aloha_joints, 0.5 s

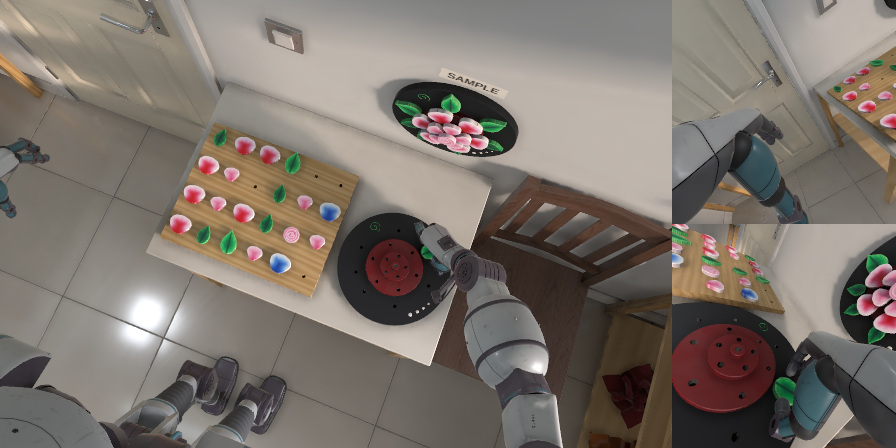R joints 79 68 -106 91 110 -24 -42, 614 -407 24, 0 0 -100, 69 72 0, 25, tips 24 26 134, 25 90 136, 8 54 89. L joints 49 114 -72 133 47 -26 53, 379 521 235, 1 0 -100, -100 0 -1, 119, tips 22 14 152, 30 -130 154, 6 -130 154. Torso joints 560. Base. Camera 288 -267 1412, 21 8 -97, 36 -93 0
[0.849, 1.988, -1.256, 2.330, 0.829, -0.455, 0.925, 1.00, 0.022, 0.014, 0.152, 0.030, -0.130, 0.154, 0.006, -0.130, 0.154, 1.386, 1.185, -1.846, 1.593, 1.918, -0.415, -0.741, 0.21, 0.024, 0.026, 0.134, 0.025, 0.090, 0.136, 0.008, 0.054, 0.089, 0.560, 0.000, 0.000, 0.000]

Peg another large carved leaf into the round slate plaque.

[0.845, 1.985, -1.254, 2.325, 0.832, -0.454, 0.922, 1.00, 0.022, 0.014, 0.152, 0.030, -0.130, 0.154, 0.006, -0.130, 0.154, 1.454, 1.163, -1.859, 1.636, 1.872, -0.479, -0.690, 0.21, 0.024, 0.026, 0.134, 0.025, 0.090, 0.135, 0.008, 0.054, 0.093, 0.561, 0.000, 0.000, 0.000]
